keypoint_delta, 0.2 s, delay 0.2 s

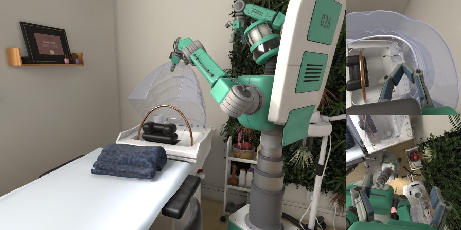R 423 -148 1479, 0 100 0, 79 0 61, 116. L -5 24 1583, -28 77 58, 32 -49 81, 0. Base. Camera 637, 0 22 98, 100 0 0

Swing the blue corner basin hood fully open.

R500500501500500500500501500 L501500505500501498500500498 B500500500
